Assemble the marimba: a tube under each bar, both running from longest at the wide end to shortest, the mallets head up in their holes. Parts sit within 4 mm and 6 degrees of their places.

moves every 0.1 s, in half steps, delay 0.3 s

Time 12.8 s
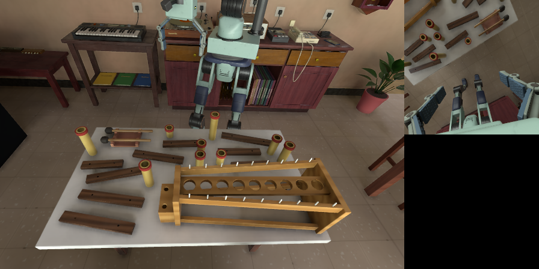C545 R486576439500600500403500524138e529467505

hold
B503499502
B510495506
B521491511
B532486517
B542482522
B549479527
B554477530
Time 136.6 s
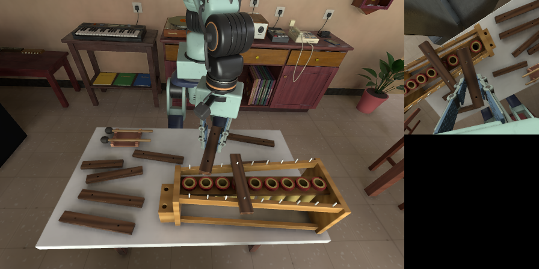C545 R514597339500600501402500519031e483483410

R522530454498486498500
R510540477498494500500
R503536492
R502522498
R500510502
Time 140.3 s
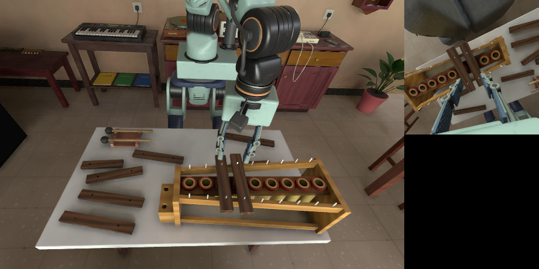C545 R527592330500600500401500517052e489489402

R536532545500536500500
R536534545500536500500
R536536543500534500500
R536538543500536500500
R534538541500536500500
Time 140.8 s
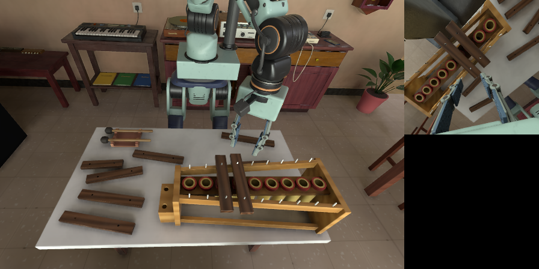C545 R538598343500600500413500549052e495484406

R534540539500534498500
R534542539500536498500
R534544537500536500500
R531546535500536500500
R529550533500536500500
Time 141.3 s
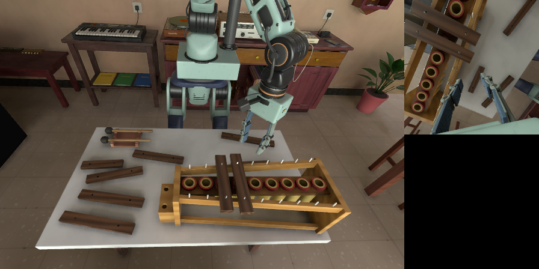C545 R547609354500600500434500575052e504483407

R527554530500536500500
R525556526500536500500e539520484
R520560522500534500500e536526480
R513566515498532500500e540530478
R509564509498526500500
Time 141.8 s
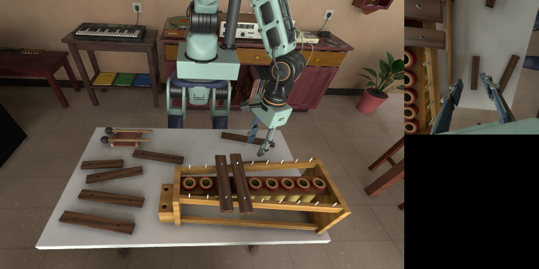C545 R555621363500600500460500592052e515486404

R504556504500518500500
R500542500
R500528500500502498500
R500516500
hold
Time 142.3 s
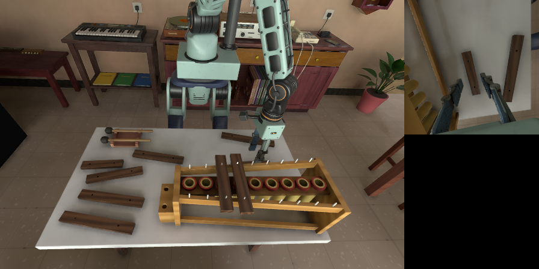C545 R559639368499600501489499599052e525494398

hold
hold
hold
R500510502498502502500
R502522502
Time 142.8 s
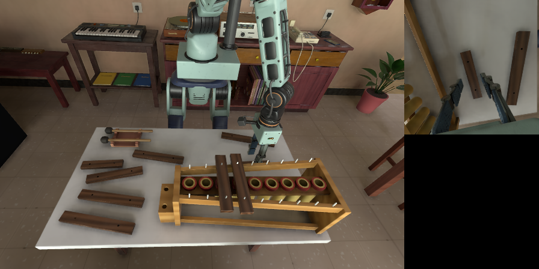C545 R559643367500600500490500599052e526497397

R502532502500502500500
R500534500500502500500
R500528500
R502518500498500500470
R500510500
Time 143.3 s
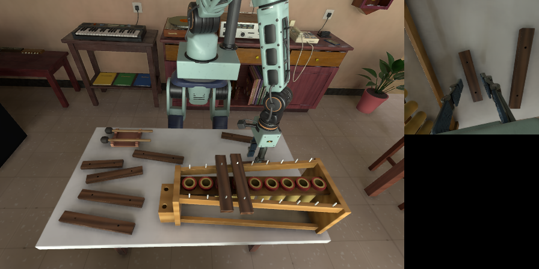C545 R559648368500600500491500600052e529499395

hold
hold
hold
R500500498
hold
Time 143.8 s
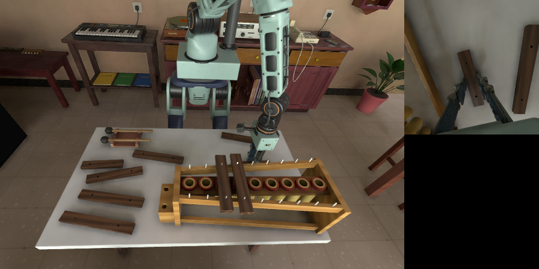C545 R559652368499600499492501600031e532502394

R500500500
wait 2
R500488500
R500470500
R500442500500496500500
R500420500502492500500e456450526
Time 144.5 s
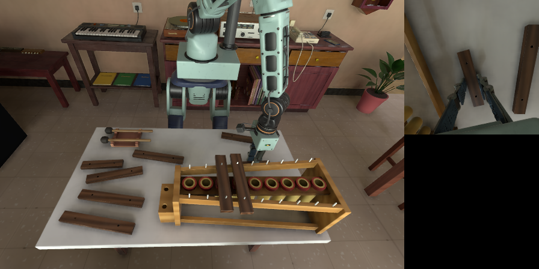C545 R559652368499600499492501600031e532502394

R500408500502482500500e449446531
R500408500502472500500e449448535
R500414500502466500500e455456534
R500418498502464500500e457460532
R496422496502464500500e459466530
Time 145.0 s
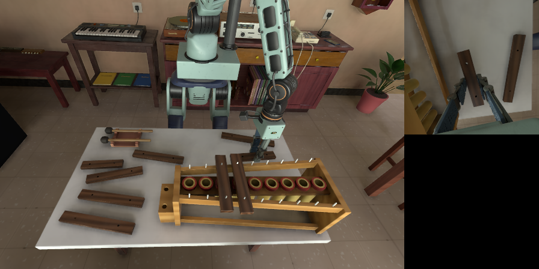C545 R559635368500600499484501599031e524491401

R491422491500462500500e459468530
R480428482500462500500
R467436471502464500500
R458446462502464500500
R452454456502462500500
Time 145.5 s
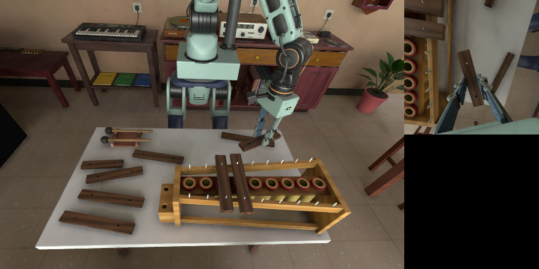C545 R558613367500600499452501588031e512480410

R449464453500462500500
R445474451500464500500
R443480449500464500500
R443482447500462500500
R441484445500462502500
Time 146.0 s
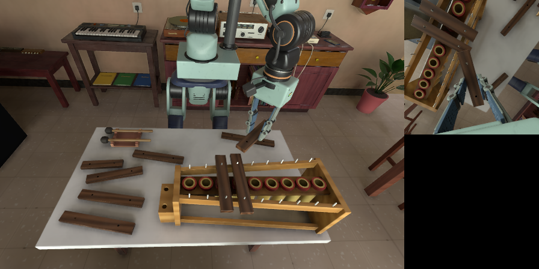C545 R547598356501600500425501566031e501478413

R441488445500464502500e462524480
R443490445500462500500
R441492445500462500500
R441498445500464500500
R441506445498464500500
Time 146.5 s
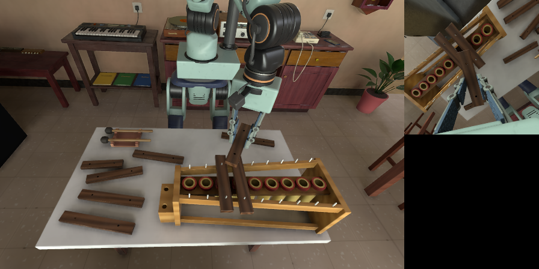C545 R531593342500600501407500537031e491482409

R443518445498468500500
R447530453500476502500
R467544469500486502500
R484548483
R495538494498498500500
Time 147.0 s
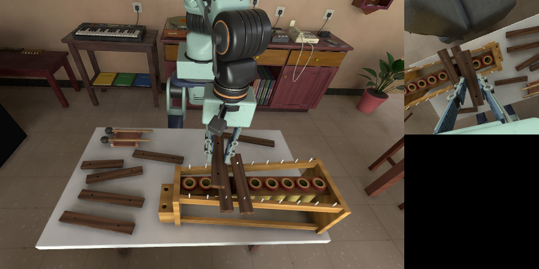C545 R516593328501600500400501506031e482491402

R500522500e491510495
R500510502
hold
hold
hold
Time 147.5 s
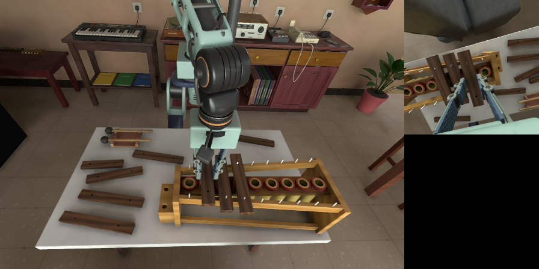C545 R510604322500600501400500497031e480498396

R502504500
R502508500
R502514500
R500516500
R500518500
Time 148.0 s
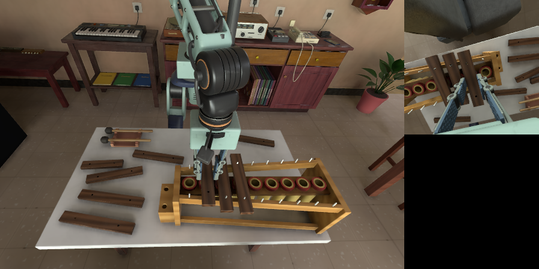C545 R510605322500600500400500497031e479498396

R500516500
R500514500
R500512500
R500508502
hold
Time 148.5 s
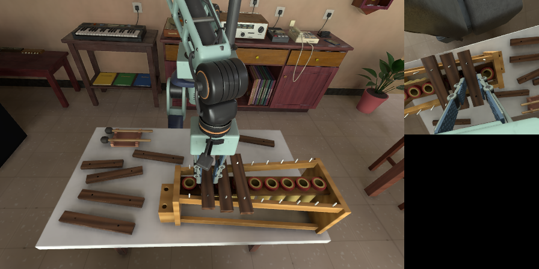C545 R510609322500600501400500497031e480500395

R500504502
hold
R500500500500500500500
hold
hold
hold
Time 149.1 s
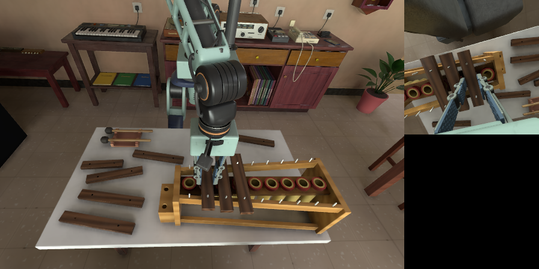C545 R510610322501600499400501497031e479500395

R500500500500500500510
R500500500500500500505
hold
R500490500502500500500
R498478500502502502509
R496456502
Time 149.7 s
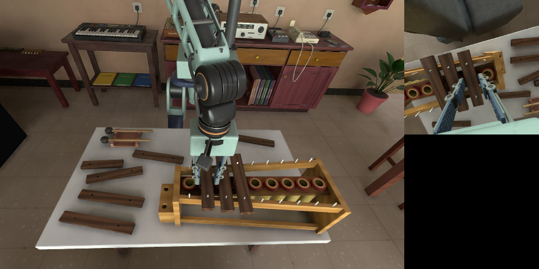C545 R510610322501600499400501497036e479500395

R490436505500502500500
R467438513500508500500
R442456524502516500500
R425478531502526500500
R415498534500534500500e466478539
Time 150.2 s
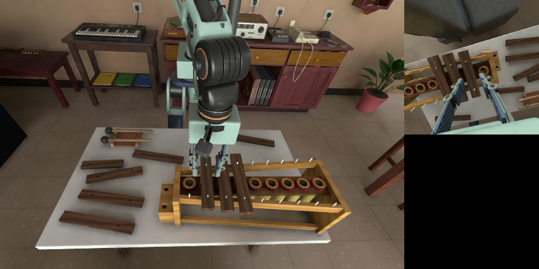C545 R509599323500600500400500499045e480496398

R413512536500536500500
R413518536500538500500
R415522536500538502500
R417528536502538502500
R417530534500538500500
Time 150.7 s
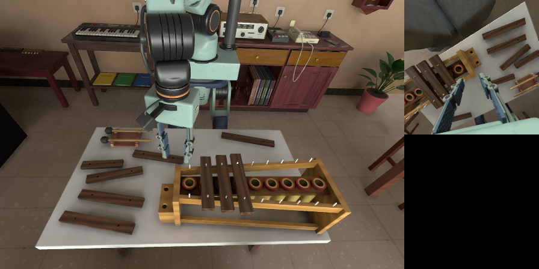C545 R487597332500600500403500526045e473489408

R419530534500538500500e470502519
R419532536500538502500
R419536536500538502500
R421536534500538500500
R419536534500538500500
